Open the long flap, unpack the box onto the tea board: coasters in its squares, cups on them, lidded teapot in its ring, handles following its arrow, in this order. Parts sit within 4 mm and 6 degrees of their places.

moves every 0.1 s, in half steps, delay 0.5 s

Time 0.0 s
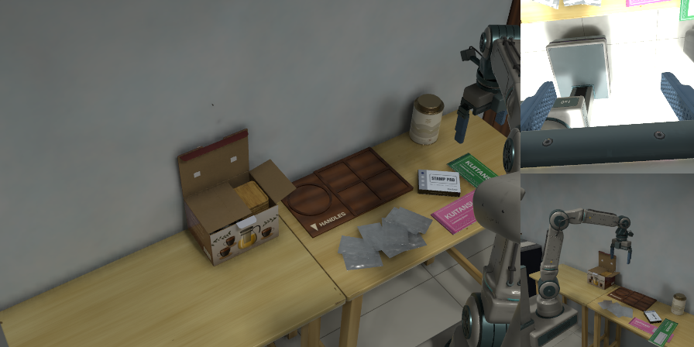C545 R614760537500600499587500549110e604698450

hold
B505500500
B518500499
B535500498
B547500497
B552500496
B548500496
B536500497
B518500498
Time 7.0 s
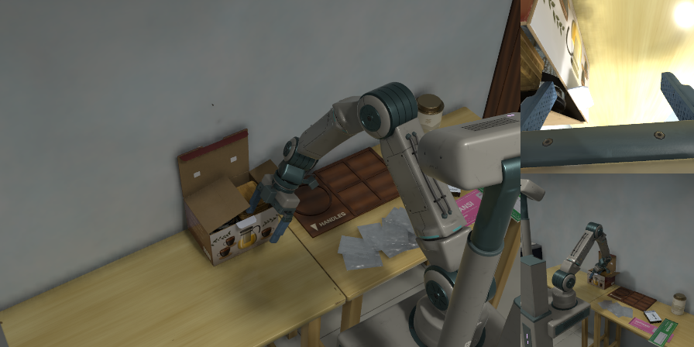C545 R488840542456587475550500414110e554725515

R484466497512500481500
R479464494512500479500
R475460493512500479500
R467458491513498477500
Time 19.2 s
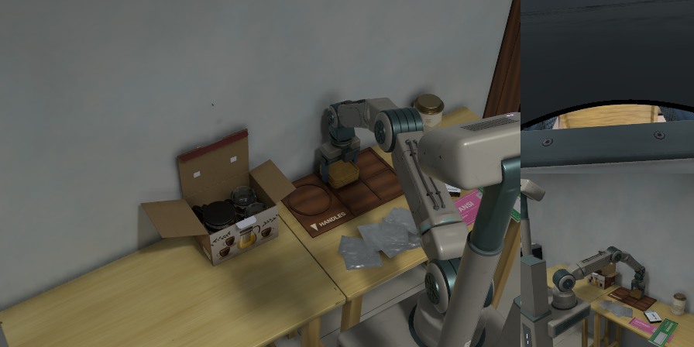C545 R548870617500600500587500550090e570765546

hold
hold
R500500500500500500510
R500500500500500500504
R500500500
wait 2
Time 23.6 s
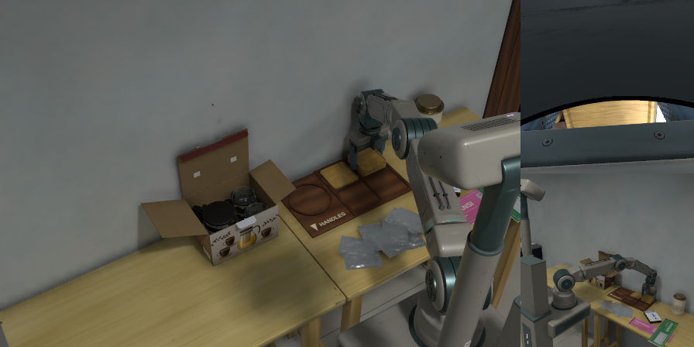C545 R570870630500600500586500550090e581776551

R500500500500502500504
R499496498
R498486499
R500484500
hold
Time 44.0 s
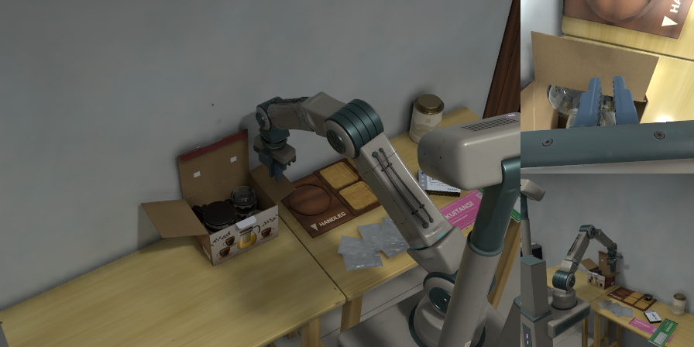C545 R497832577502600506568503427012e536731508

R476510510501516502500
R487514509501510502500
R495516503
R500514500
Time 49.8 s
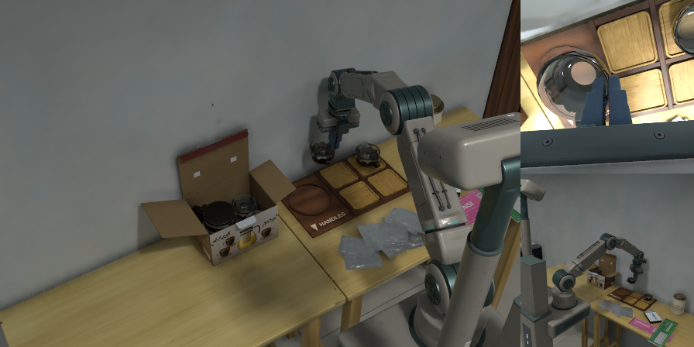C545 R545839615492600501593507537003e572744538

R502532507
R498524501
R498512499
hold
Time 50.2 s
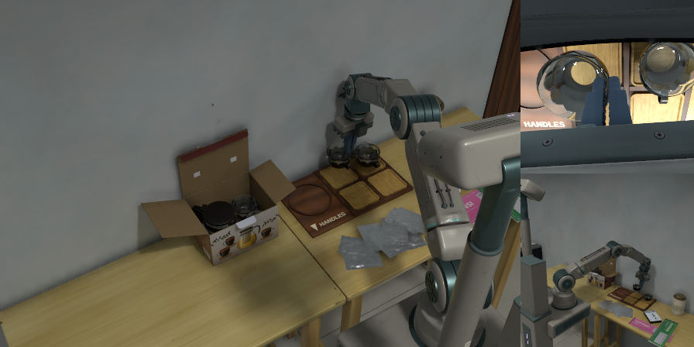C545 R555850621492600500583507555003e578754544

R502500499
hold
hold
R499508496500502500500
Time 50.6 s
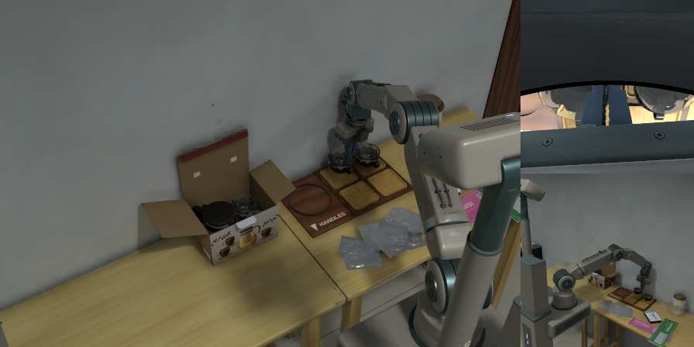C545 R555855622492600499582507556003e577759545

R498516493500504500500
R499518496
R501516498
R500512500
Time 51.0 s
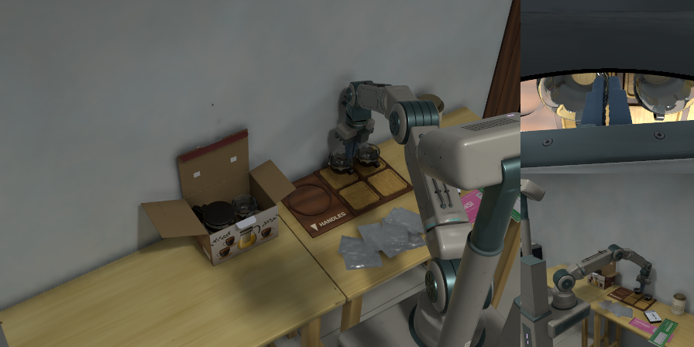C545 R556855622492600499582507556003e578758545

R500508500
R500504500
R500504500500500500510
R500502500500500500509
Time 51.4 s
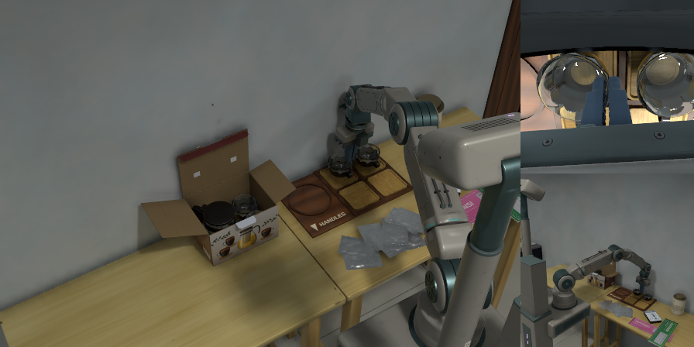C545 R555859621492600500583507555003e577759546

hold
hold
hold
hold
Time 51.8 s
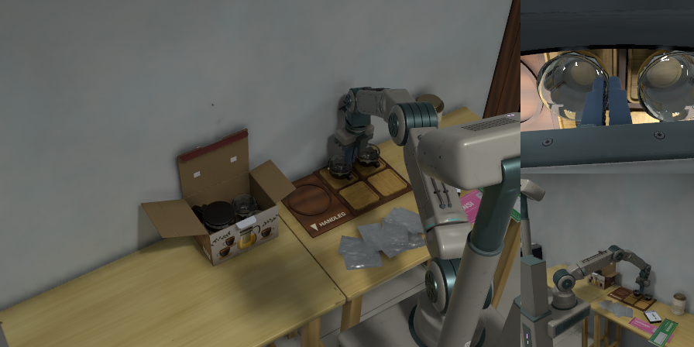C545 R555860621492600500583507555013e577760546

R500488500
R502474501
R501462498500502500500
R498458493
R485456481501506498500
R468452468501512498500
R445450451499520496500
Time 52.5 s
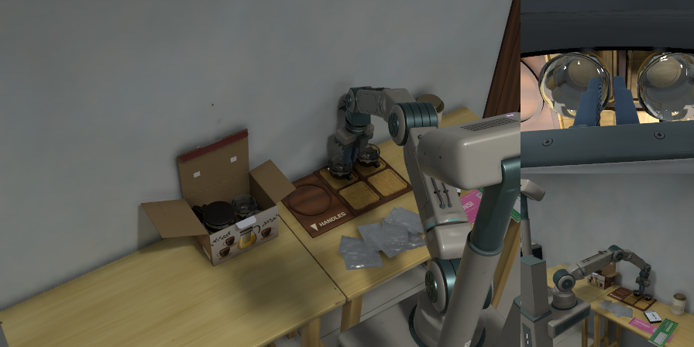C545 R555859621492600500583507555012e577760546

R427452437497526495500
R414454431497528495500
R412458429499528496500
R410462428499530496500
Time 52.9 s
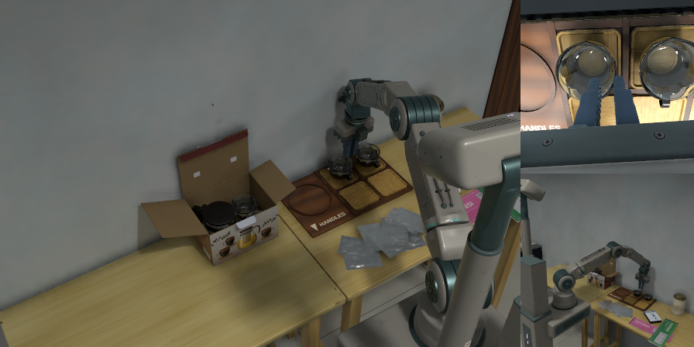C545 R552849618493600500586506551012e575750542

R411464426499532496500
R410468428499530498500
R408472428499530498500
R408482428499530498500
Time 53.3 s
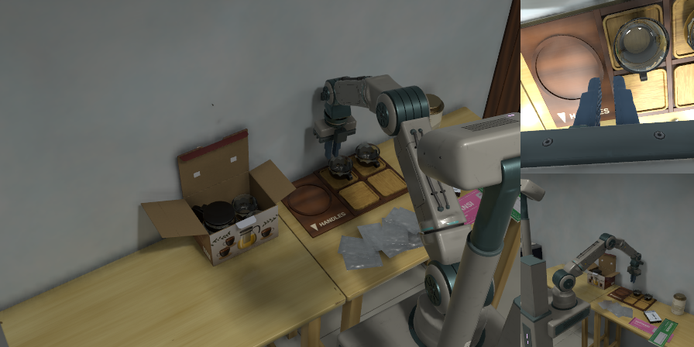C545 R535839604496600501594503533012e564738532

R405492427501532498500
R404506429502532499500
R405518431502532499500
R409534440501530498500
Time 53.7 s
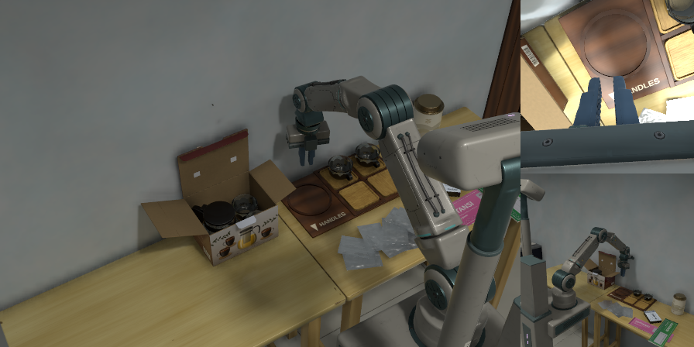C545 R516832590499600501599501511012e553731521

R416542453501530498500
R430550467501526498500
R445552480500520500500
R465552492500514500500
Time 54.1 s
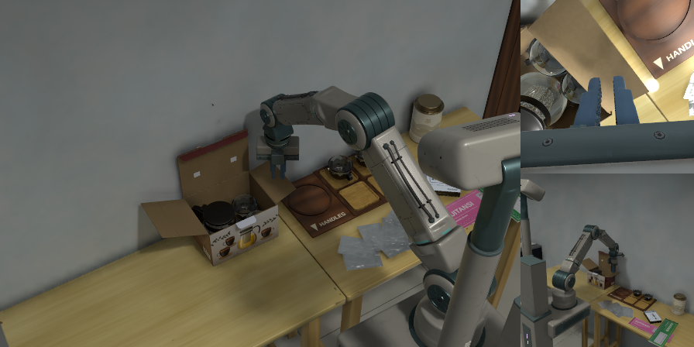C545 R499832577500600502600500491012e544730514

R480546496500510500500
R490536499
R498524499
R502512501
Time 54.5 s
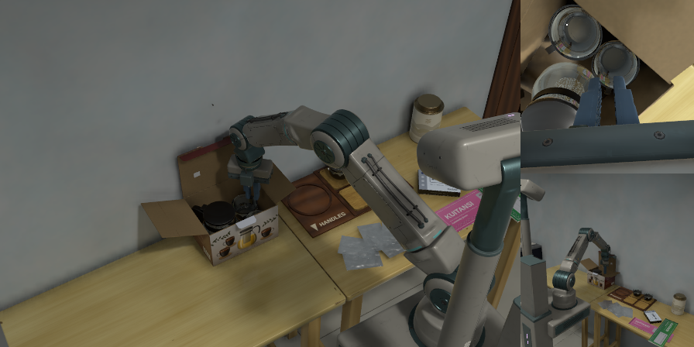C545 R481843568503600502595498470012e529740509

hold
hold
R497510503500496500500
R496520505499492502500
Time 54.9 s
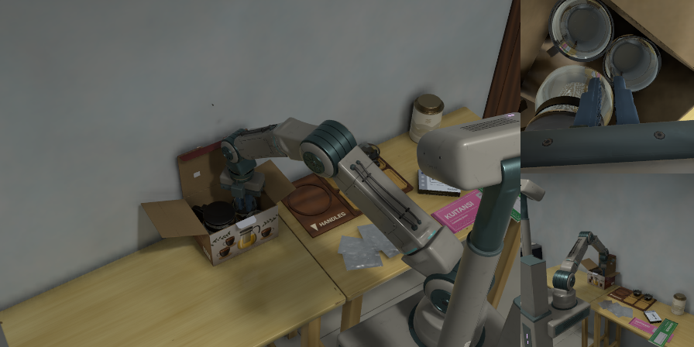C545 R478851567503600502594498465012e525745510

R497528503
R499530502
R500530500
R501528498
R501522498
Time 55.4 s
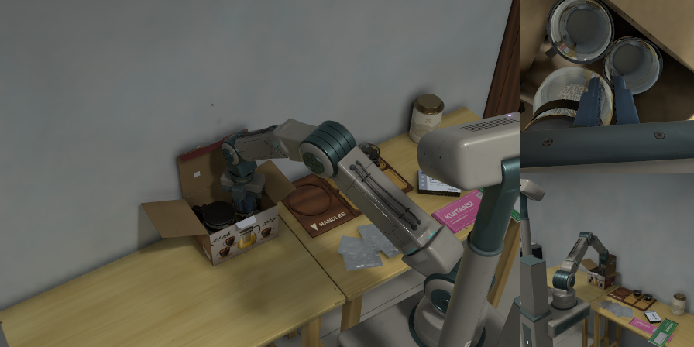C545 R478853568503600502594498467012e525747511

R500518500
R499510502
R502506501
hold
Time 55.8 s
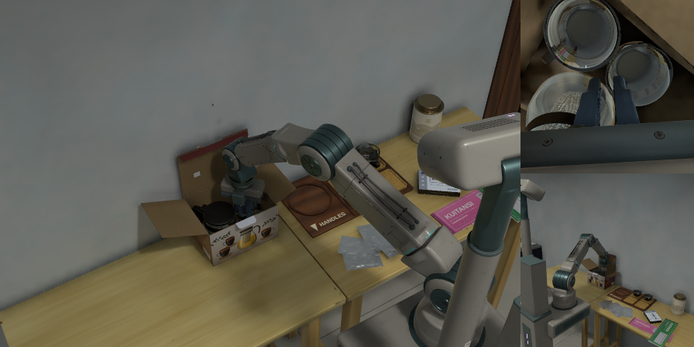C545 R478859568502600502595499469012e524750512

R500502500500500500487
hold
hold
hold
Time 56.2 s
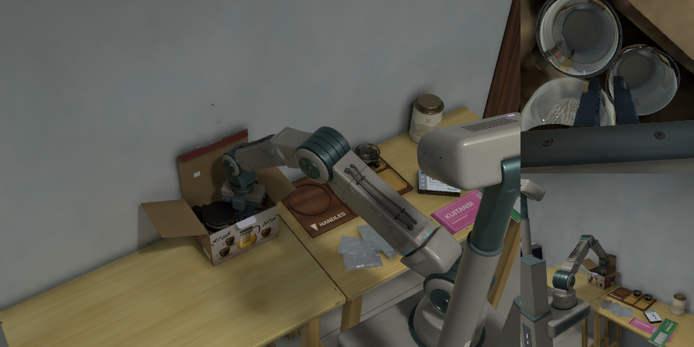C545 R478862568502600502595499469012e523752513

hold
hold
R500488500
R500472500
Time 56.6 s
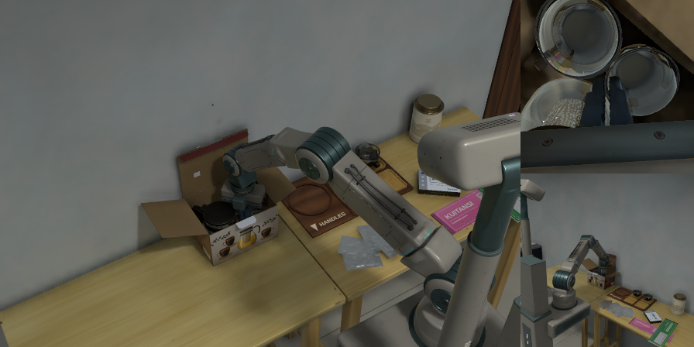C545 R478862568502600502595498469004e523752513

R496454501502496501500
R493444502502492501500
R489440501504486501500
R487438501506482500500
R486436498509476498500
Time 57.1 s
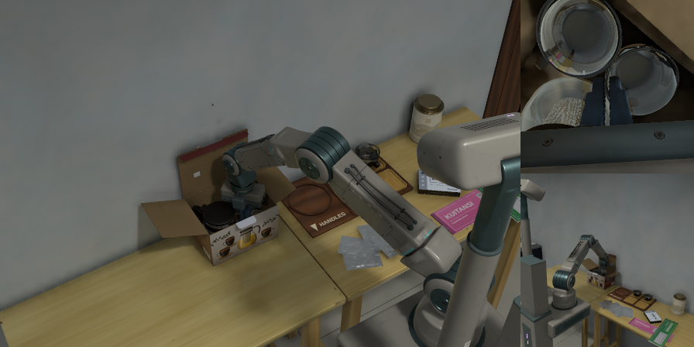C545 R478860568502600502595499469004e524751512

R487432496509472498500
R492432493509472498500
R499434496507474498500
R515440500501476496500
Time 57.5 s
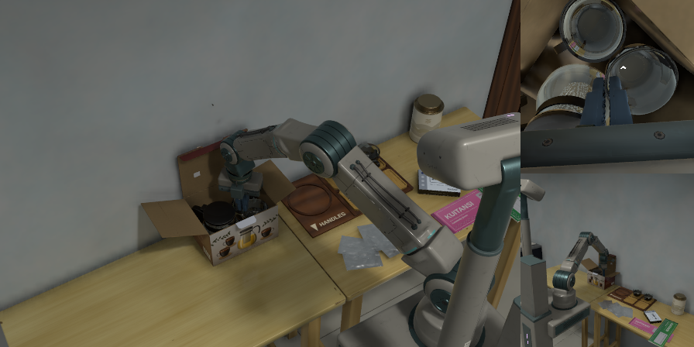C545 R476849568501600504597500476004e525746510

R533444508497476495500
R560450517494476492500
R582456526492476491500
R601470533490476491500
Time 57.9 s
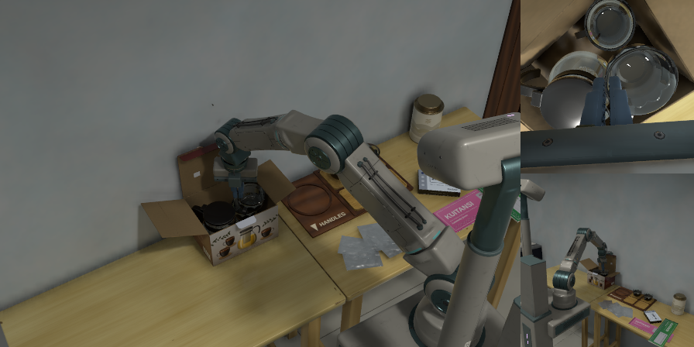C545 R474834567501599511600499497004e529736505

R614482539492474493500
R619496543495474496500
R620508545499476498500
R618522545499476498500
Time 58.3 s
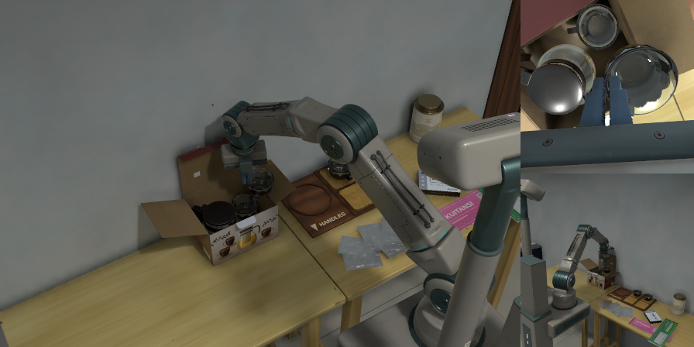C545 R485823570504600508599495515004e537729506

R614530543501476498500
R613538543500476500500
R613540541500478500500e560502536
R613542541500478500500
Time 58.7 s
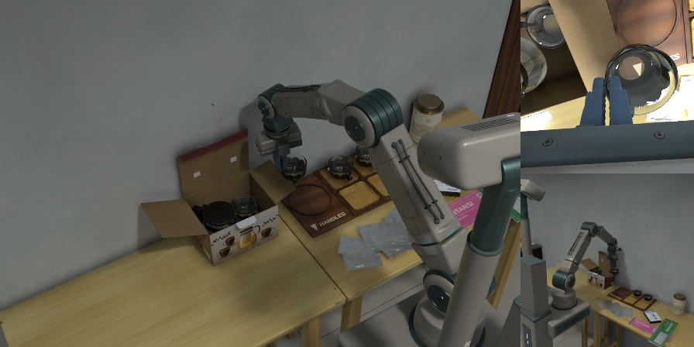C545 R509822578505600505594493533004e550723510

R615544542500478500500
R613546543500476500500
R611548542500476500500
R605548539501478498500
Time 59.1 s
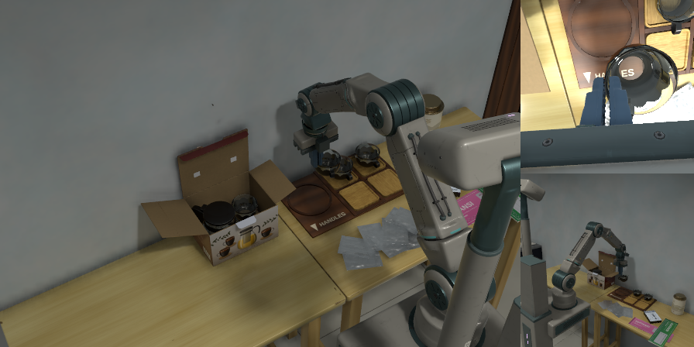C545 R533829587505600506587493549004e562723517

R596546534502482499500
R576542526502484501500
R557538520500488500500
R535536514500492500500
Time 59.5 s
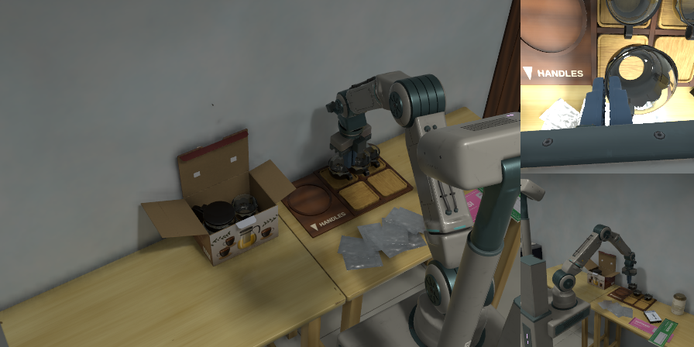C545 R557839595503600506577494563004e574727525

R519534507
R506528502
R500522500
R498512499
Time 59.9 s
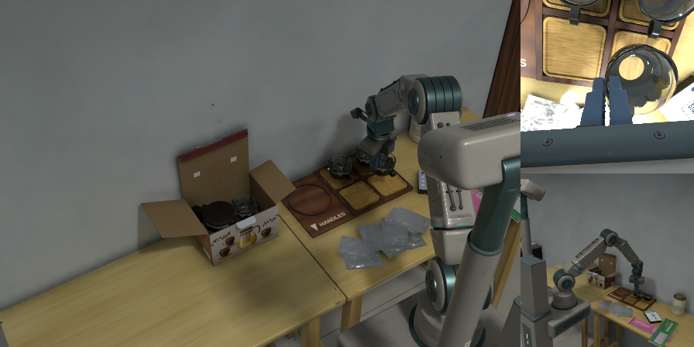C545 R574848601503600507569493572004e584732531

R502504501
hold
hold
R501508496501502498500
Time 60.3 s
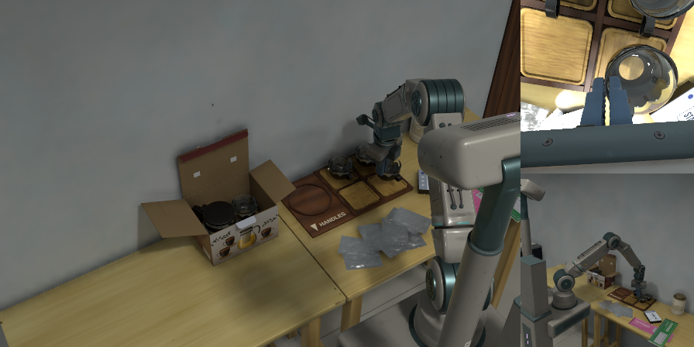C545 R576854602502600507568493573004e585736534

R504516495501506496500
R503518497
R501514498
R500510500
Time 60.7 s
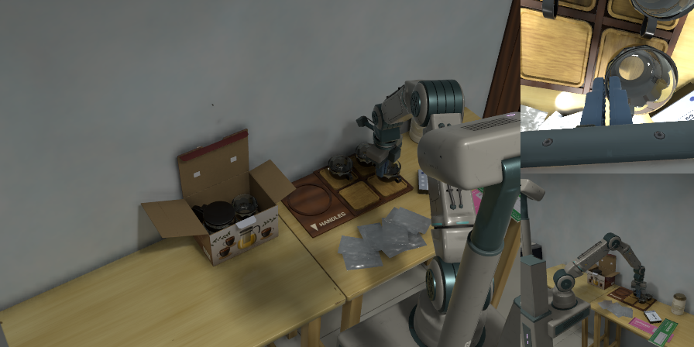C545 R576855602502600507568493573004e585736535

R500508500
R500506500
R500504500500500500510
R500502500500500500508
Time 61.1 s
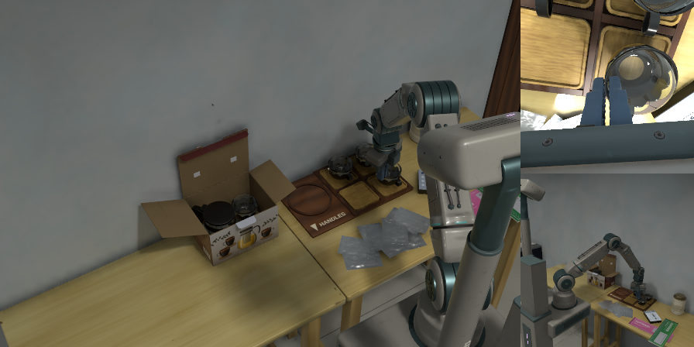C545 R577858601504600507570492571004e584738536

hold
hold
hold
hold
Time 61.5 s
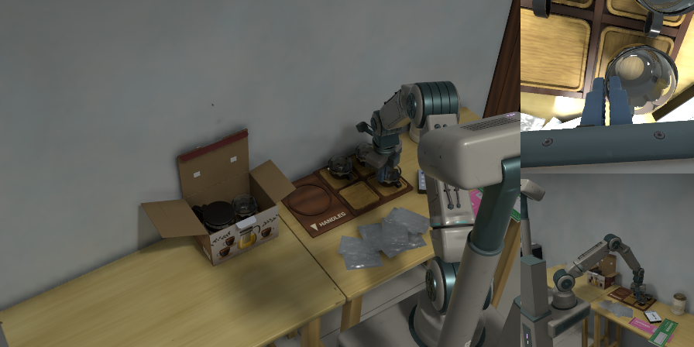C545 R577860601504600507570492571009e584739536

R500488500
R499474498
R495462494499502502500
R488456492499506502500
R472454488499516502500
R453454482499526502500
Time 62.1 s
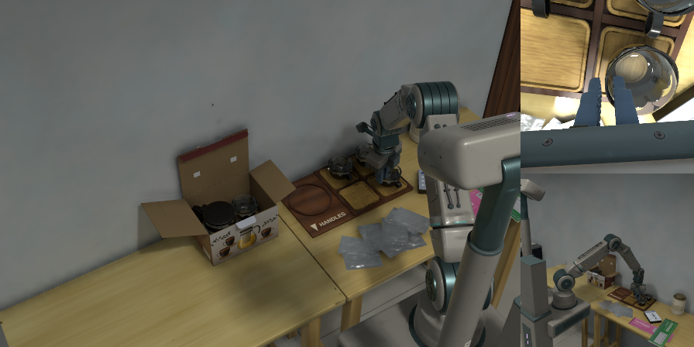C545 R577860601504600507570492571012e584738536

R432458474499536504500
R422462469499546504500
R414466467499550504500
R411468468499552504500
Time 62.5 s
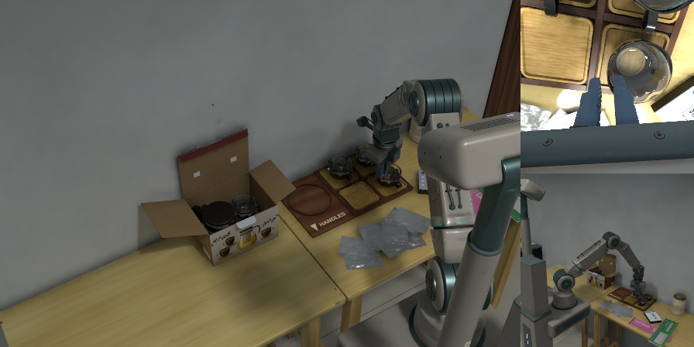C545 R575852600504600507572493569012e583733532

R411472468499552504500
R411474468501552504500
R411474468501552504500
R413476469501554504500
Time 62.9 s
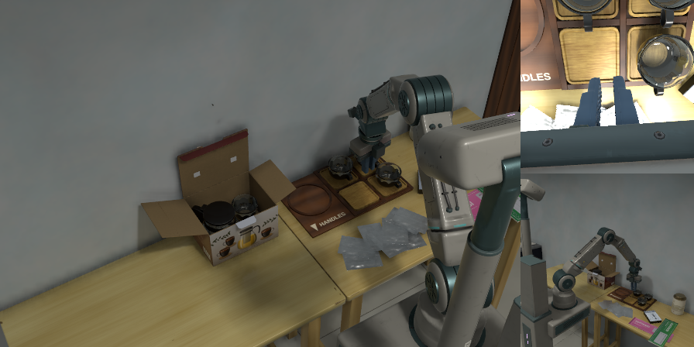C545 R563844596503600506586495550012e575728527

R411476468501554504500
R409478468501552502500
R409480468501552502500
R411486468501552502500
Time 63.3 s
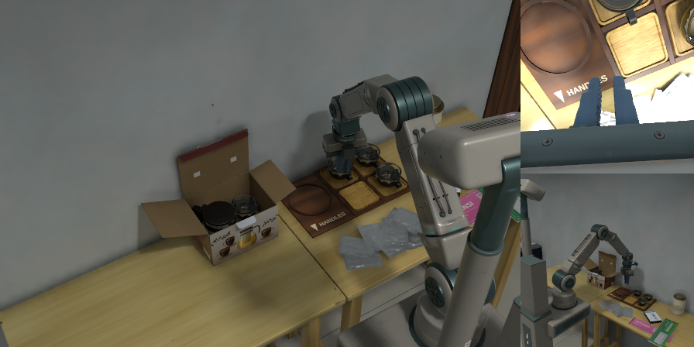C545 R542837588502600505599497510012e560725518

R411492470503554503500
R409502468503554503500
R409510470503552505500
R410518472505552506500
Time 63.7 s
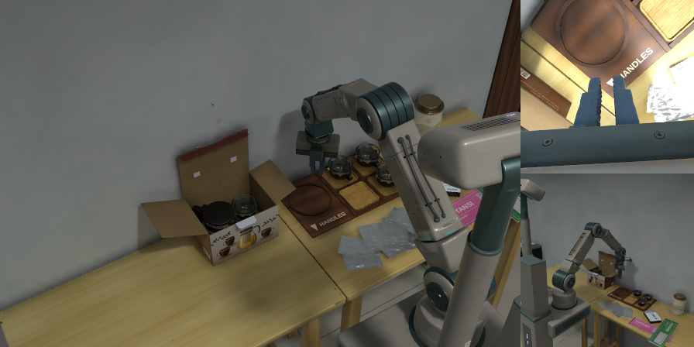C545 R523832582502600505596500471012e549724511

R415528478505550506500
R420538483505546504500
R435548494505538504500
R450554500506530502500
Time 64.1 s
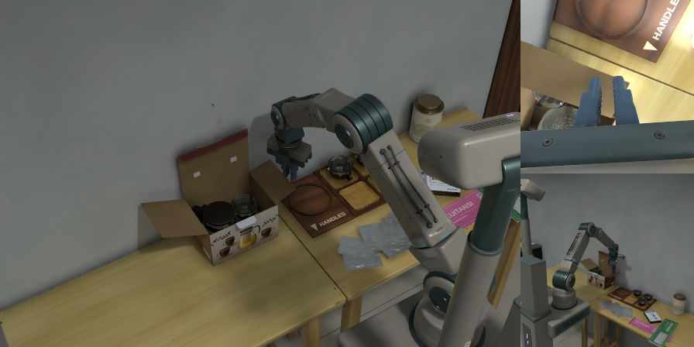C545 R504831576502600506578502437012e537728505

R470554504504520501500
R480550503502510501500
R493538504
R498526501
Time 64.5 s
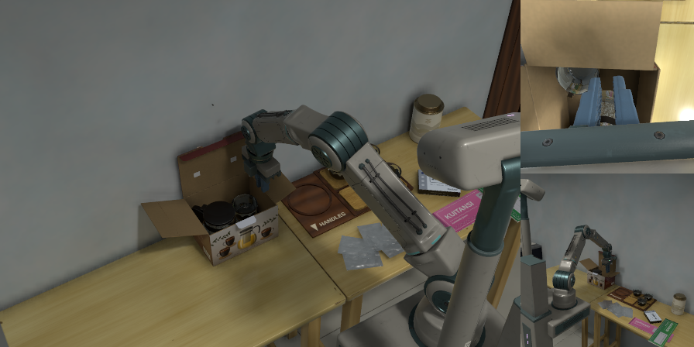C545 R489836572502600509555506416012e528735502

hold
hold
R502500501
hold
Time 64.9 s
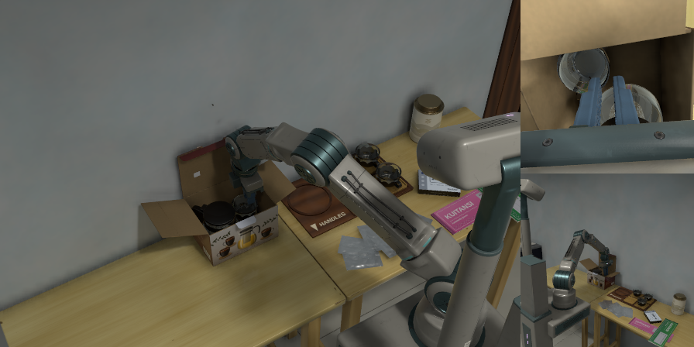C545 R481849573503599511540509409012e520746503

R500500500
hold
R500506500500502500500
R501516502
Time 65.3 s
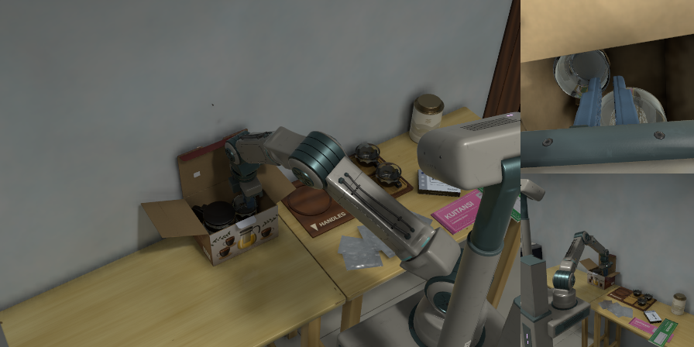C545 R480851573503599511541509409012e519747503

R501526504
R499530504
R499532502
R500530500
R502524501
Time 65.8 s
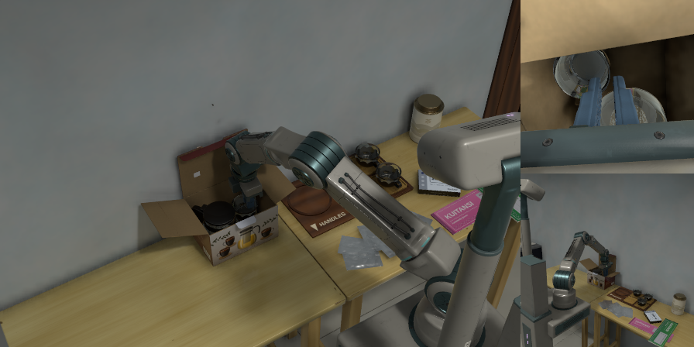C545 R480851573503599511540509409012e519747503

R502520501
R500514500
R500508500
R500504500
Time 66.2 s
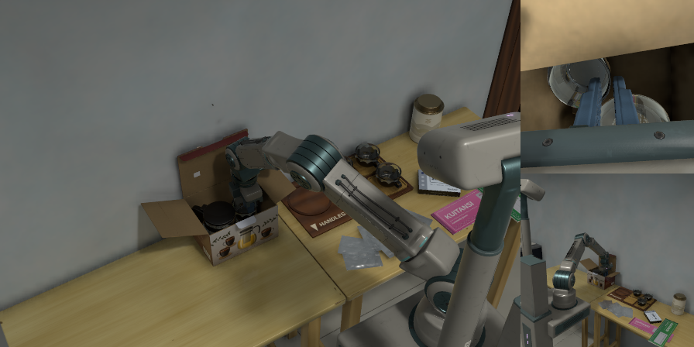C545 R480857573503599511540509409012e518751505

hold
hold
R500498500500500500488
hold
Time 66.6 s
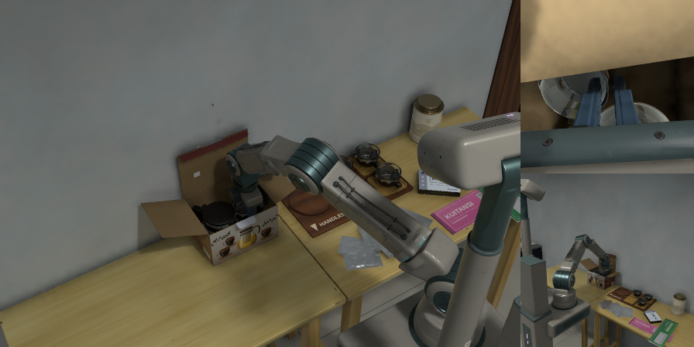C545 R480862573503599511540509409012e517753506

hold
hold
hold
hold
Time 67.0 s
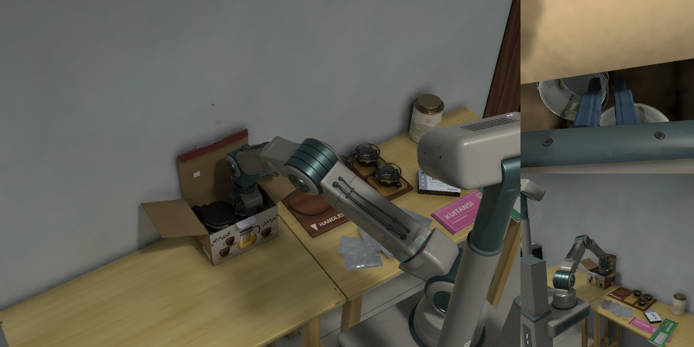C545 R480862573503599511540509409011e517754506

R501488498
R501474496
R496454491499500502500
R494438484
R493422479499498502500
R495414480499496502500
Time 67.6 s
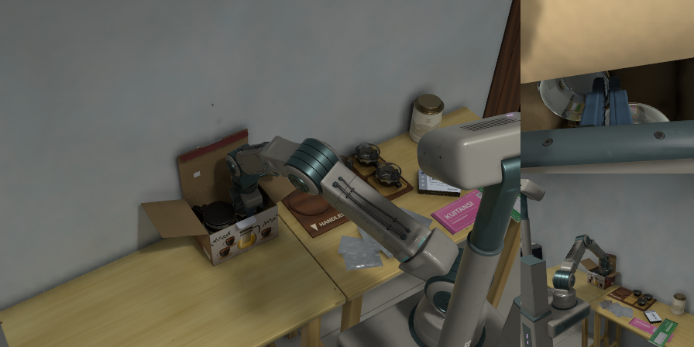C545 R480862573503599511540509409004e517753506

R503416488500490500500
R515422500500482500500
R531426509500472500500
R547428516500462500500
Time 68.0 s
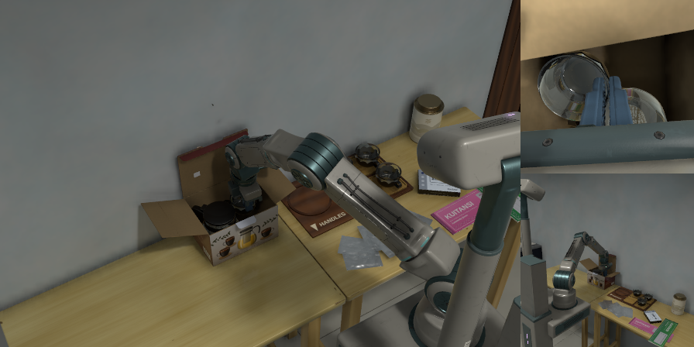C545 R480852571502599511540509409004e519748503

R566440525499456498500
R578454531499452498500
R589468536499450498500
R593478537499450498500
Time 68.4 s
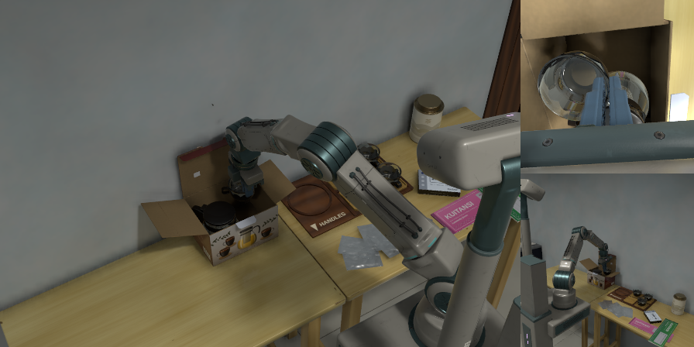C545 R482833570500599511551509415004e526734499

R597486540501452498500
R595494540501452498500
R595502538500450500500
R591512537500448500500
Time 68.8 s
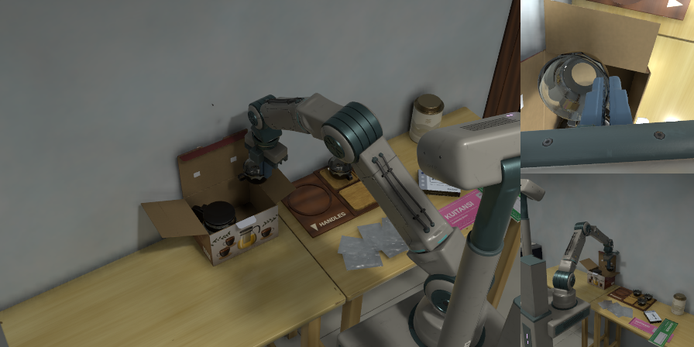C545 R495823574498599510574508434004e536726501

R589524538500448500500
R588534534501448498500
R586540533501446498500
R582544532501446498500
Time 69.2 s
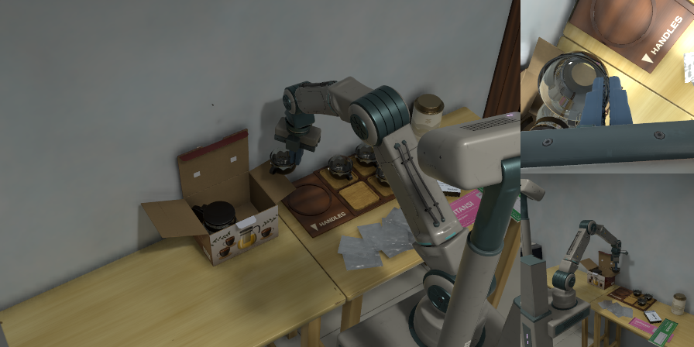C545 R515821582496600509593507464004e549721506

R581548530500448500500
R581550530500448500500
R581552530500448500500
R577552529502448501500
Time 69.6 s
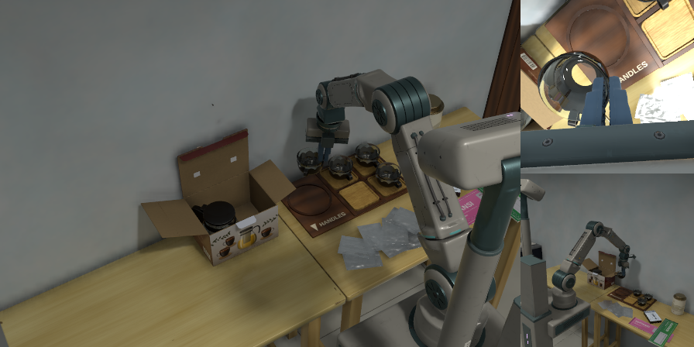C545 R534826589493600507600507501004e561721514

R569552526502454501500
R558550521500462500500
R539548515500472500500
R524546509500482500500
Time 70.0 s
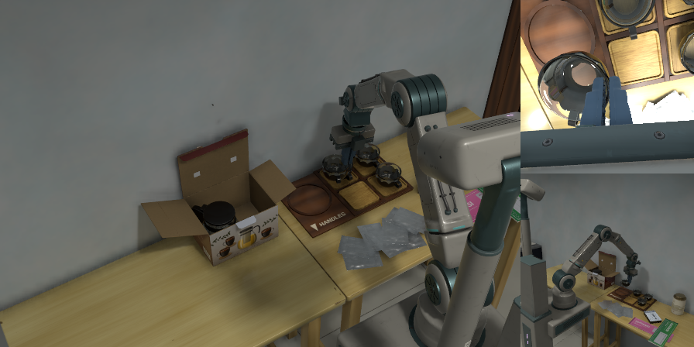C545 R554838596491600503590507543004e575727526

R512536503
R502524501
R498512499
hold
